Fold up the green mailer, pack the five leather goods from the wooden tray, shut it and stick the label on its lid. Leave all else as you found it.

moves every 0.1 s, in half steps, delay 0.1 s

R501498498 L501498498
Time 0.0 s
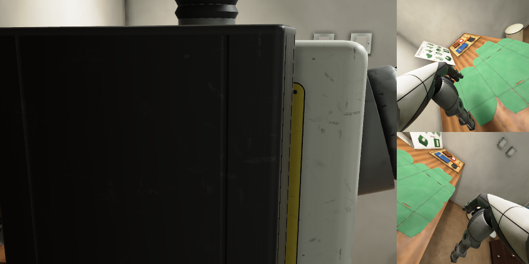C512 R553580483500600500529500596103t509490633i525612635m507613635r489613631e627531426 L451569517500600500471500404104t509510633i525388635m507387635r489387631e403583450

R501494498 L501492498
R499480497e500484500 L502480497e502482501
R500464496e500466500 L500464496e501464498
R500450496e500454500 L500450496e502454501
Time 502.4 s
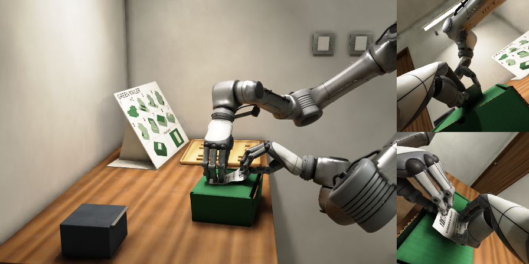C512 R514591534499600500467500406037t514523634i525577635m506577635r488578631e588558610 L531586531416550521549587488000t518455633i519444635m506445634r489452630e573568432

Lt500501500i500499500m500499500
Rt500501501i500501501 Lr500499500
Lt500501500m500499500r500498500
Rm500503502 Lt500501500i499499500m500499500r500498500
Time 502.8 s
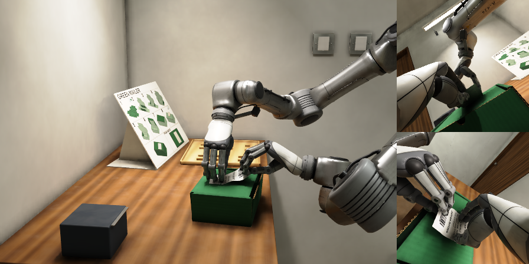C512 R514591534499600500467500406037t514523634i525577635m506577635r488578631e588558610 L531586531416550521549587488000t518456633i519442635m506443635r489452630e573568432

Rt500501500 Lt500503500i500497500m500496500r500495500
Lt499508500i501493500m500493500r500491501
Ri500502500m500503501 Lt498514501i502490500m500489501r500485501
Lt498515501i503492500m501492501r500490500
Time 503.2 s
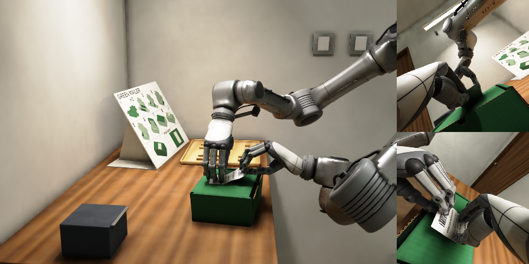C512 R514591534499600500467500406037t514524634i525577636m506577635r488578631e588558610 L531586531416550522549587488004t517459633i519439635m506439634r489446630e573568432

Lt498512501r500489501
Lt499508501i503498500m501498500
Ri499500499 Li503499500m500499500
hold
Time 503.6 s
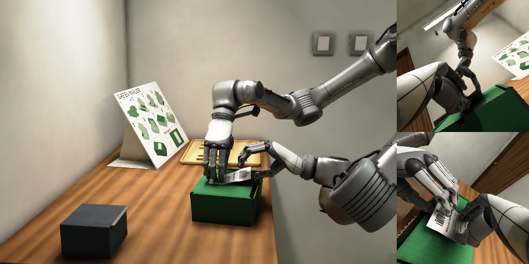C512 R514591534499600500467500406037t514524634i525579636m506578635r488578631e588558610 L531586531416550522549587488025t515472634i523431635m507431635r489432631e573568432

Rm501503501 Lt500501500r500499500
Ri500499500
Lt500499500
hold
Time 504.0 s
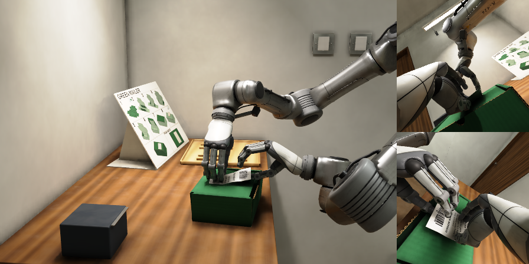C512 R514591534499600500466500406037t514524634i524578635m506578635r488578631e588558610 L531586531416550522549587488027t515473634i525430635m506431635r489430632e573568432

Lt500498500
Rm501502501
Lt500499501
L504498498t500499501
